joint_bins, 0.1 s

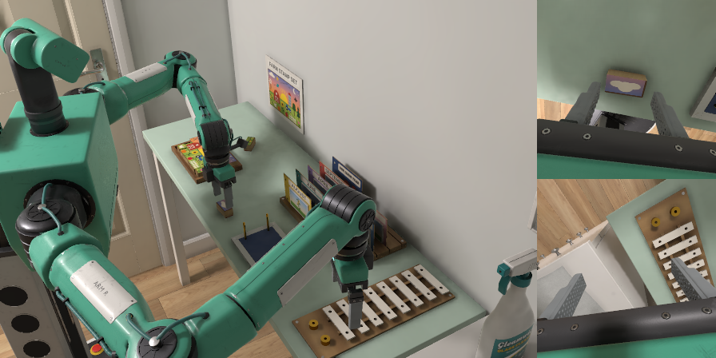R joints 90 60 -78 94 -89 102 -146, 601 -400 220, 0 0 -100, 0 100 0, 110. L joints 82 54 -97 133 77 -83 -77, 404 200 55, 1 -1 -100, 38 -93 1, 65. Torso joints 568. Base. Camera 393 -1112 1004, 9 82 -57, 99 -15 -6

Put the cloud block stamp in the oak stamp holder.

128 128 128 128 128 128 128 255 126 128 127 127 125 129 128 151 128 128 128 128
